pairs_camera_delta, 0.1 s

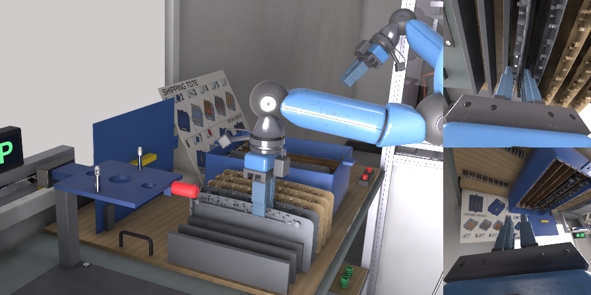R 363 -195 1481, -68 73 11, 18 30 -94, 16. L 84 122 1048, -3 95 30, 51 -24 83, 20. Base. Camera 549, 3 -95 -30

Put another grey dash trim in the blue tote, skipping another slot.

L: position x=+0 y=+0 z=+0 grip=-20 | base forward=+0 left=+0 turn_left=+0.0
